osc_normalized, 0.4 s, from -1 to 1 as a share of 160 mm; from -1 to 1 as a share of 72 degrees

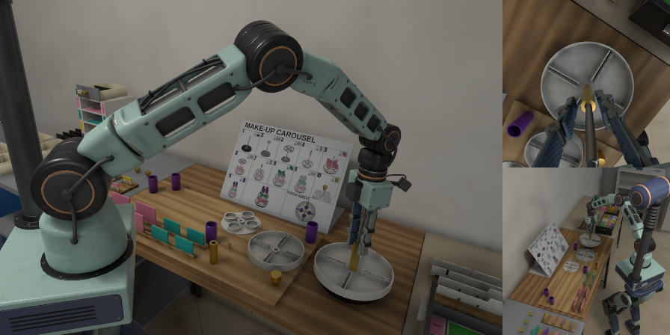R 632 73 122, 0 -1 -100, 0 -100 1, 35. Base. Camera 159 -562 639, 25 88 -40, 97 -26 5

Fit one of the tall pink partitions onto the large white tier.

[-0.004, -0.002, 0.042, 0.000, 0.000, 0.000, 0.49, 0.000, 0.000, 0.000]
